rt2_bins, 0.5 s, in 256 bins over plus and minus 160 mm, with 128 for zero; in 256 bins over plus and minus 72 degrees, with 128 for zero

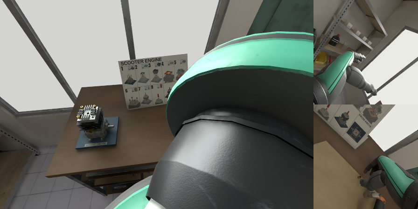R 86 -696 59, 1 -2 -100, 84 -55 2, 11, tips 15 28 124, 16 65 126, 6 43 74, -10 41 66, -22 39 59. L 402 387 520, 63 -77 -9, -78 -61 -14, 96, tips 15 12 123, 21 -106 124, 4 -106 125, -13 -107 122, -28 -104 102. Base. Head -54 48. Camera 47 -64 644, 39 -55 -74, -81 -58 0

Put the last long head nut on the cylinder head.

0 129 126 121 128 128 127 225 128 128 128 128 128 128 128 128 128 128 128 128 128 128 128 128 128 128 128 128 128 0 128 128 128 128 128 128 128 128 128 128 128 128 128 128 128 128 128 128 128 128
